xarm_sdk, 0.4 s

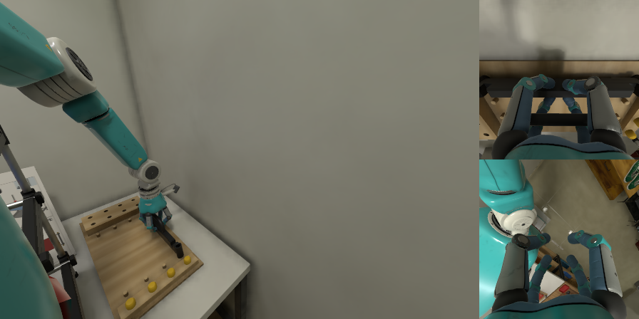R -81 -306 771, -1 -19 -98, -100 0 1, 40, tips 0 -27 123, 27 0 123, 0 27 123, -27 0 123. L 304 603 44, 0 1 -100, 71 -70 -1, 20, tips 0 16 120, 18 0 121, 0 -17 121, -17 0 121. Base. Head 43 23. Camera 143 63 497, 67 63 -39, 68 -73 0
right.set_servo_cartesian([-81.2, -306.0, 771.3, 179.4, -11.1, -89.9])
right.set_gripper_position(271)
right.move_thumb(0.0, -27.0, 123.3)
right.move_index(26.6, 0.0, 122.7)
right.move_middle(0.0, 26.6, 122.7)
right.move_ring(-26.6, 0.0, 122.7)
left.set_servo_cartesian([303.6, 602.5, 44.4, -179.5, -0.1, 45.3])
left.set_gripper_position(136)
left.move_thumb(0.0, 16.1, 119.8)
left.move_index(17.8, 0.0, 120.7)
left.move_middle(0.0, -17.5, 121.2)
left.move_ring(-17.3, 0.0, 120.5)
base.move(0.0, 0.0, 0.0)
head.move(42.9, 23.0)

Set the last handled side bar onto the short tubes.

right.set_servo_cartesian([-80.9, -305.9, 771.3, 179.4, -11.1, -89.9])
right.set_gripper_position(272)
right.move_index(26.9, 0.0, 122.8)
right.move_middle(0.0, 26.9, 122.8)
right.move_ring(-26.9, 0.0, 122.8)
left.set_servo_cartesian([304.8, 601.7, 47.6, -179.7, 0.0, 45.3])
left.set_gripper_position(35)
left.move_thumb(0.0, -14.8, 92.8)
left.move_index(-25.1, 0.0, 74.8)
left.move_middle(0.0, 25.4, 72.9)
left.move_ring(25.0, 0.0, 74.9)
base.move(0.1, 0.0, 0.0)
head.move(42.8, 23.0)
